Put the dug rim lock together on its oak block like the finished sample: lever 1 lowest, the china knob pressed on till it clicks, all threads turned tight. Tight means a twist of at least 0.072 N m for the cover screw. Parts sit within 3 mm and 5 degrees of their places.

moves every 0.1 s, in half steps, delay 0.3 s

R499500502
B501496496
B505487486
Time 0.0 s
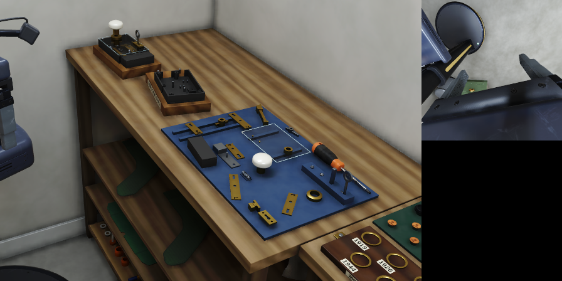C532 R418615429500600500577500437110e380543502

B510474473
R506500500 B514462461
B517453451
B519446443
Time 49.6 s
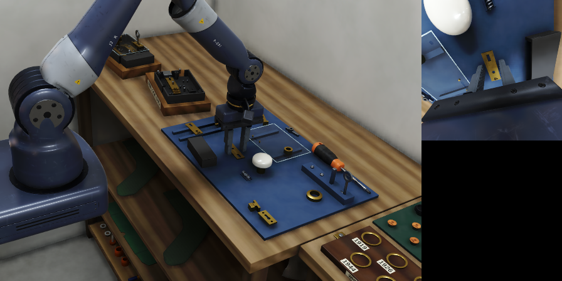C532 R528687535500600500409500459032e478564513

hold
hold
R498498499
hold
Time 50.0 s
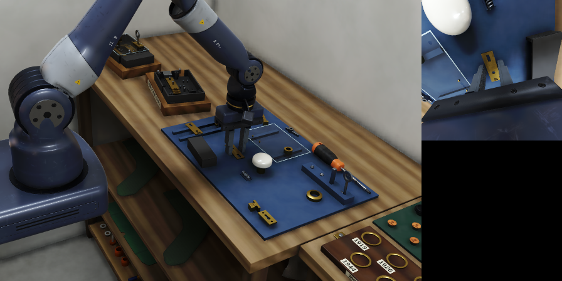C532 R528688535500600500409500459023e478564513

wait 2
R499490498
R498478499
R495456505500492500500
R490436516500482500500
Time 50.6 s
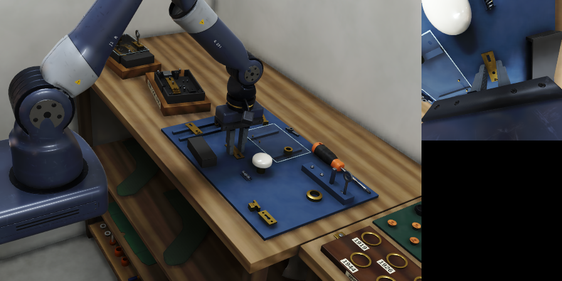C532 R528688535500600500409500459021e478565513

R479434534500462500500
R468448552500442500500
R460470566500424500500
R456488575500412500500
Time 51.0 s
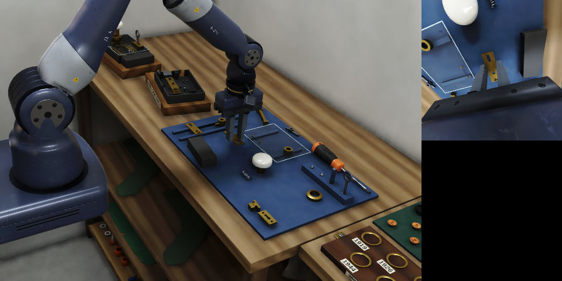C532 R526677537500600500414500450021e473560512

R452498581500410500500
R453500579502410501500
R453500579501408502500
R453498579499410502500
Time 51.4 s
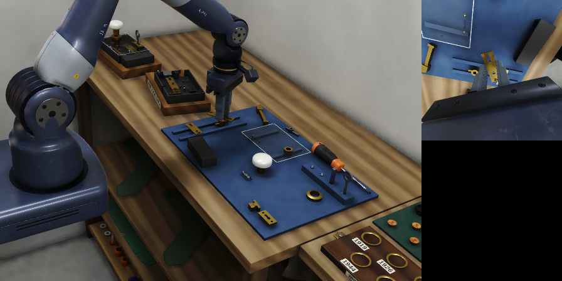C532 R518672553500600499457499410021e466557517

R450498580500408500500
R451500578502408501500
R453498579502408501500
R453498579502408501500
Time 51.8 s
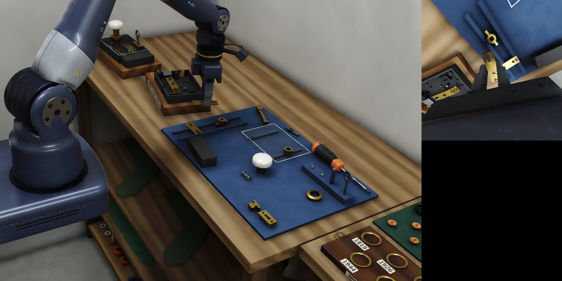C532 R507672571500600499525499403021e462559525

R453500577500410500500
R453498577500410500500
R453498579502408501500
R454500573502414501500
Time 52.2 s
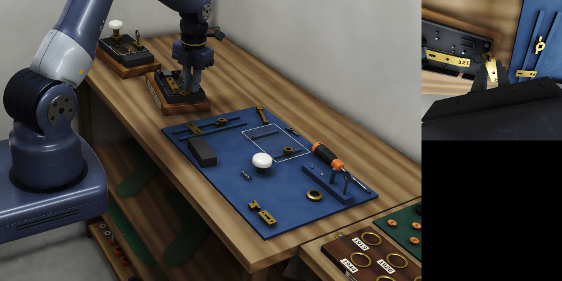C532 R497672589500600500582500443021e457562534

R461506562500426500500
R468510550500440500500
R482512530502462501500
R491512512502482501500
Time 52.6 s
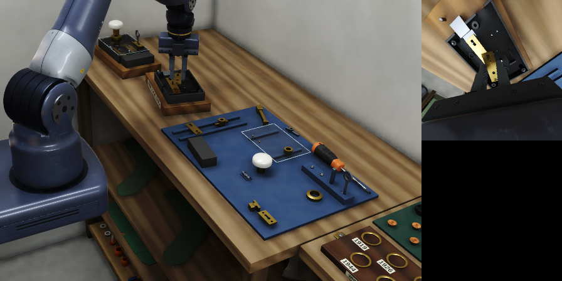C532 R487672606500600500600500506021e453567543

R497508503500494500500
hold
hold
hold
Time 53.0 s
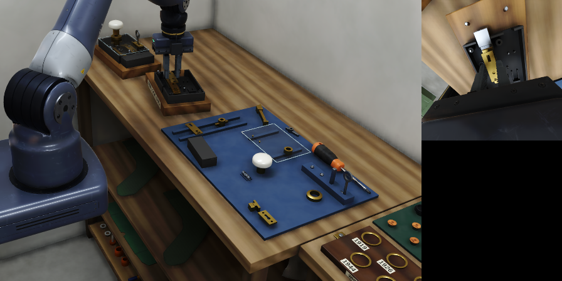C532 R484675612500600500595500530021e452571549

hold
R499498496
R500496494
hold
R501498498
hold
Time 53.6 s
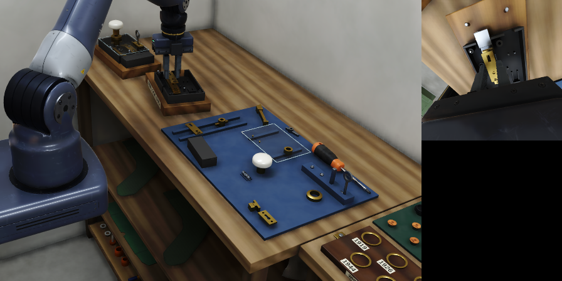C532 R484675612500600499595500530021e452571549

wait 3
R500500500
R500502500
R499502498
R499502498
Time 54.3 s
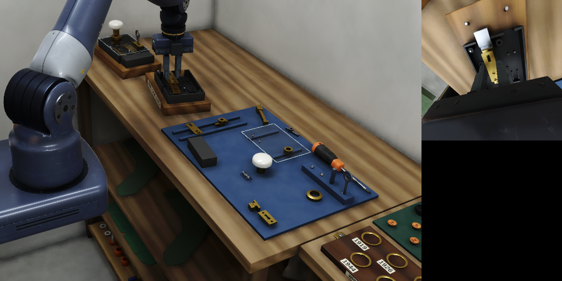C532 R484675612500600499595500530021e452571549

R499504498
R499504498
R501504498
R501504498
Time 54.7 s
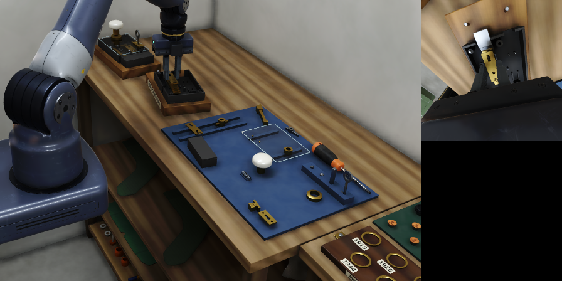C532 R484676612500600499595500530021e452571549

R499504498
R499502498
R499504498
R501504498
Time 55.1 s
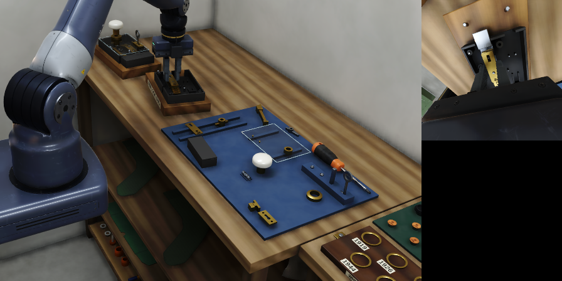C532 R484677612500600499595500530021e452572550

R501502498
R499500498
hold
hold
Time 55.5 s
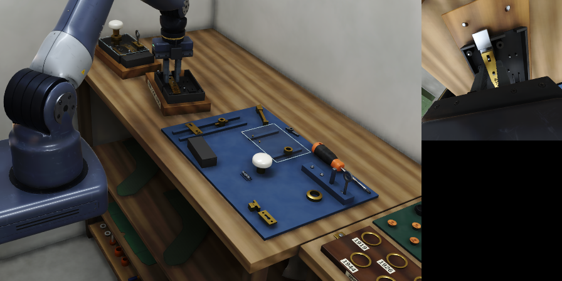C532 R484678612500600499595500530021e453572550

R501498498500498500510
R501498498500500500506
hold
hold
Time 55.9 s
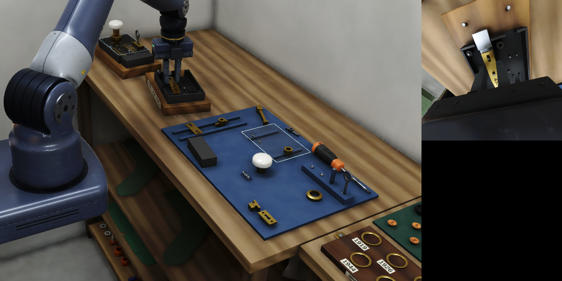C532 R484679612500600499595500531021e453573550

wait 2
R499488496
R500476492500498500500
R506472477
R513474458502496501505
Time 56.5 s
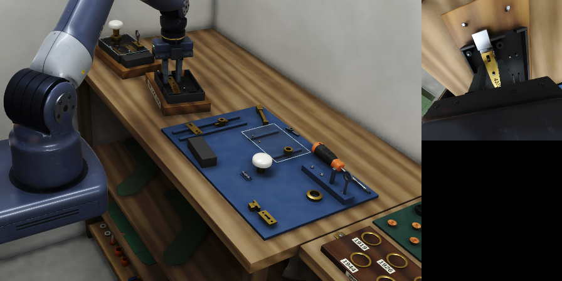C532 R484679612500600499595500530027e453573550

R525484428502492501500
R534492399500488500500
R538498384500488500500
R541500376500486500500
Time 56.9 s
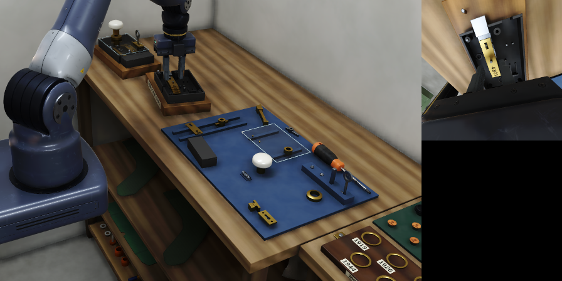C532 R486673606500600500594500533032e452568546

R542506372500486500500
R541516376498488499500
R534530393498488499500
R528538414498490499500
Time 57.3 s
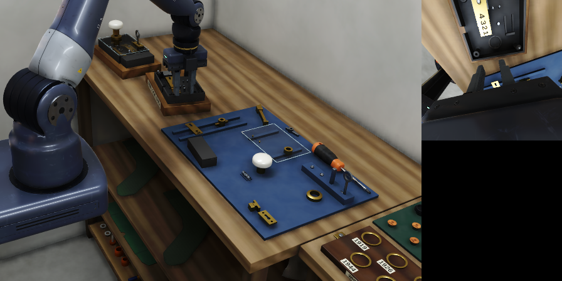C532 R494673580500600500591500542032e455559532

R518530447
R507516473500498500500
R501508488
R501502496
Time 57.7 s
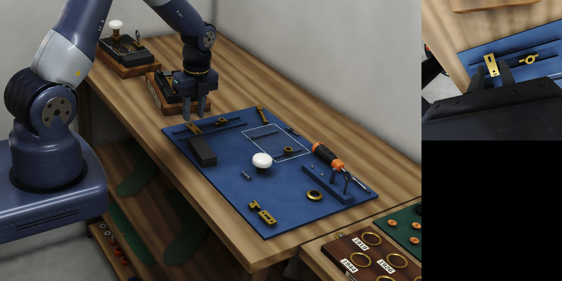C532 R501680559499600500587501549032e460557523

hold
hold
hold
hold
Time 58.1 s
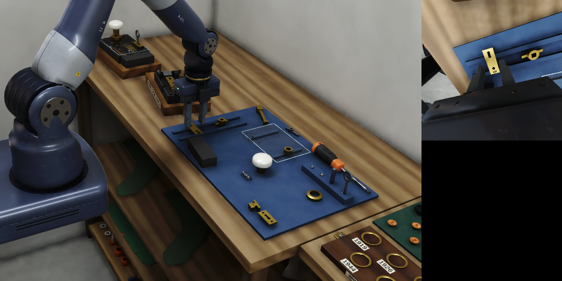C532 R502682557499600500587501550032e462558523

hold
R499498502
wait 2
R499500498
hold
R499504498
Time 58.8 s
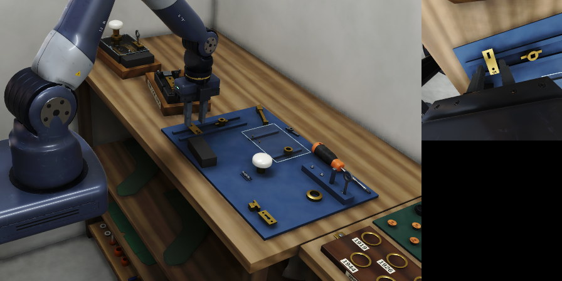C532 R502682558499600500587501550032e462558523

R501512496
R501516496
R499514498
R499510498
R499506498
hold
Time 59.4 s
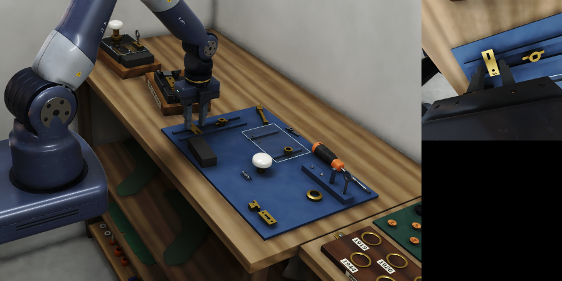C532 R502684557499600500587501550032e463559524

R500500500
R500500500501500498468
hold
R499498498500500500500
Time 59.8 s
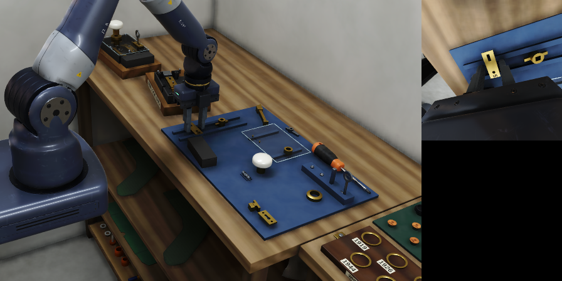C532 R501686557499600500587501550032e464559524

hold
hold
hold
R499488498
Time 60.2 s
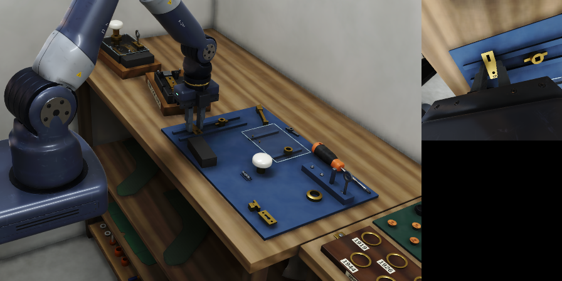C532 R502686557500600500587500550021e464559525

R498474499
R495452513
R490438530500504500500
R480446561500508500500
R469466589500510500500
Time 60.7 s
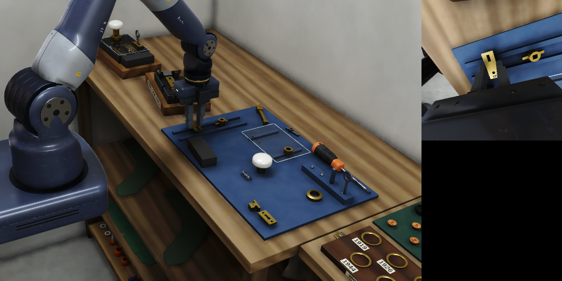C532 R501682558500600500587500550021e462558523

R460484614500512500500
R457496625500514500500
R457500627502514501500
R457500625502514501500
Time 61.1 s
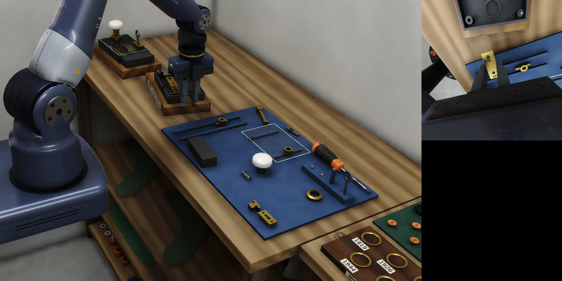C532 R496672574500600499590500544021e456556525

R462504608502512501500
R470508585502508501500
R482512555502506501500
R491512527
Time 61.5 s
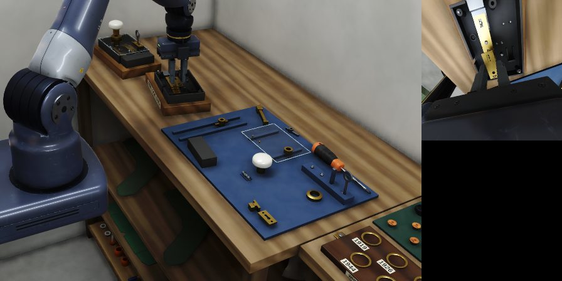C532 R487672601500600499594500534021e453564540

R497508505
hold
R501498498
hold
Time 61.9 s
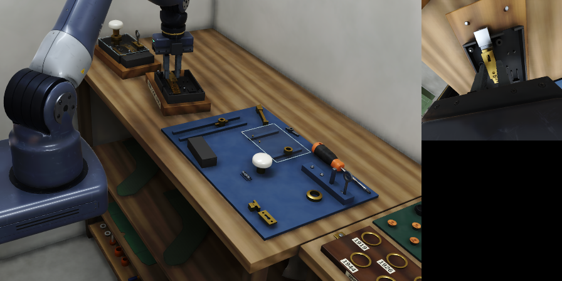C532 R484675612500600499595500531021e452571549

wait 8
R499500496
R499502496
R501502498
R501504498
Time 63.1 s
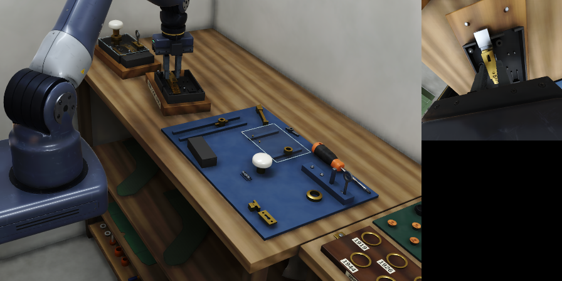C532 R484675612500600500595500531021e452571549

R499504498
R499504498
R499504498
R501504498
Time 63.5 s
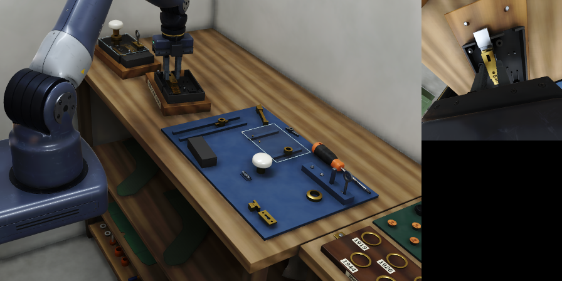C532 R484676612500600500595500531021e452571549

R501502496
R501502496
R499502498
hold
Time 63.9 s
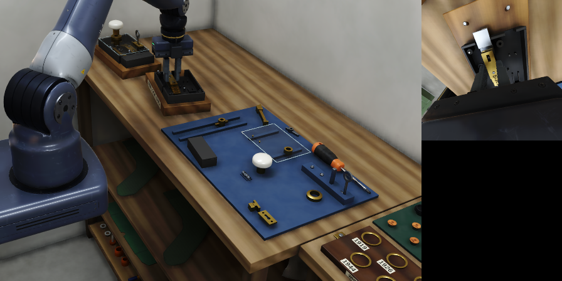C532 R484677612500600500595500531021e452572550

hold
hold
hold
R501498498500500500510
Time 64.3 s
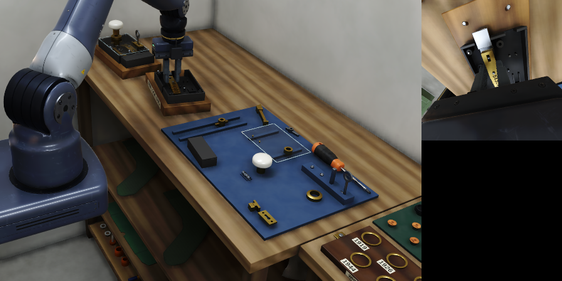C532 R484678612500600500595500531021e453572550

R501498498500500500506
hold
hold
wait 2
R499488496
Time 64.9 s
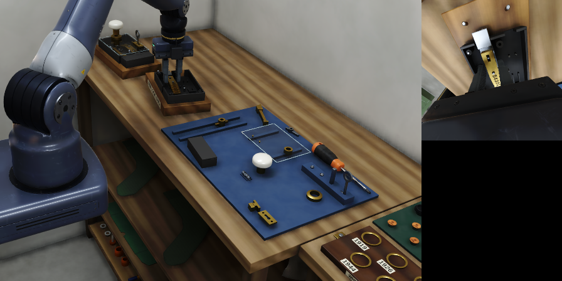C532 R484678612500600499595500531027e453572550

R503476495
R517474490500502500500
R538478483500504500491
R568486470500506500500
R594494458500506500500
R610500450500508500500
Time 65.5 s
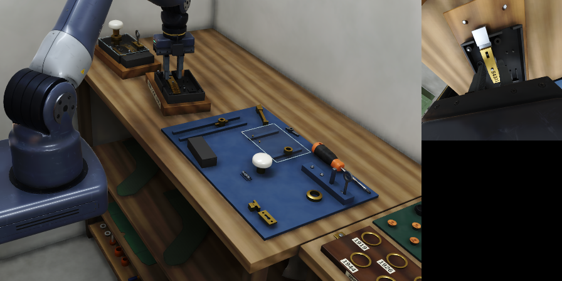C532 R486675611500600499595500530027e453571548

R617500448500510500500
R621498447500510500500
R619500448500508500500
R619508448500508500500
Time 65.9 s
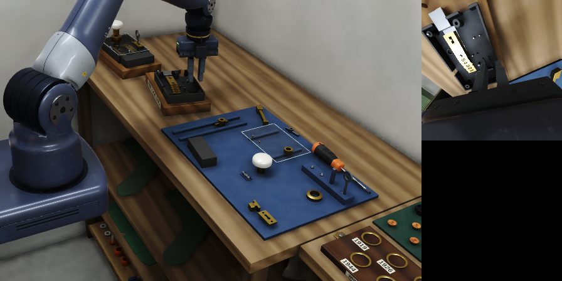C532 R505673603500600499597500526018e462572544

R614518449501508498500
R600532456501508498500
R580538463501506498500
R547530477501504498500
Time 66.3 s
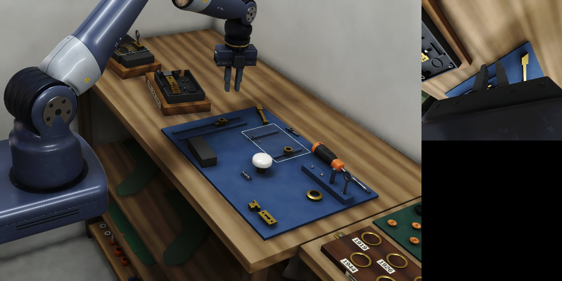C532 R531674592499600499598501519018e476579540

R522516487
R505506495
R501500498500500500500
hold
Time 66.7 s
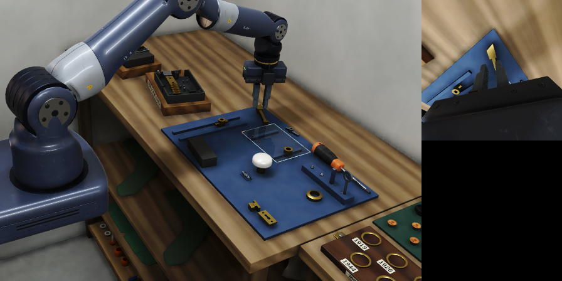C532 R548681584499600500599501514018e486589537

hold
hold
hold
hold
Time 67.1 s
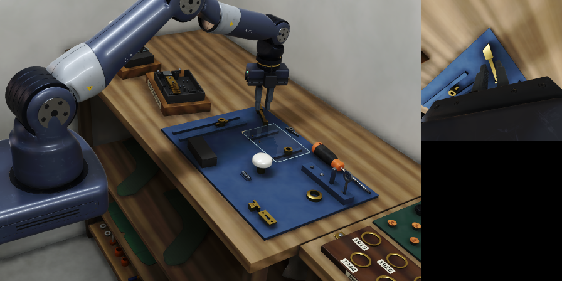C532 R549682583499600500599501514018e487590537

hold
R498498499
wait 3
R499510498
R499520498
R501522498
R500516500
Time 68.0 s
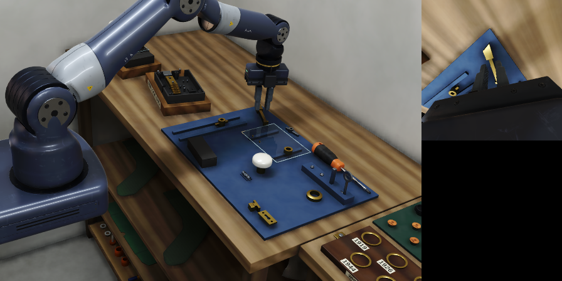C532 R549682584500600500599500514018e487590538

R498510499
R499504498
R499502498
R499500498500500500482
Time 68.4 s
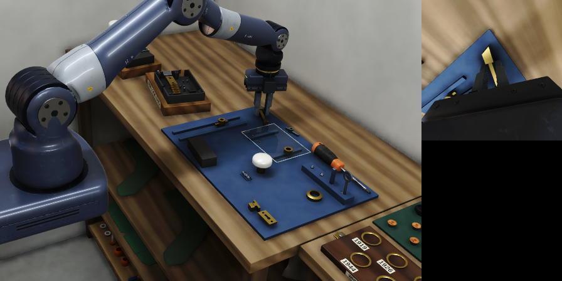C532 R549687584499600500599501514018e488592538

hold
hold
hold
hold
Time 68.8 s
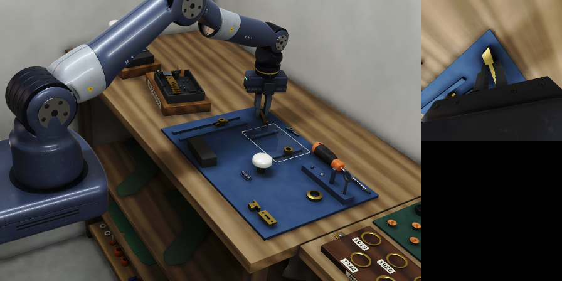C532 R549687584499600500599501514010e488593538

hold
R501488498
R498476499
R488452505
R476432514500498500500
R451434529500494500500
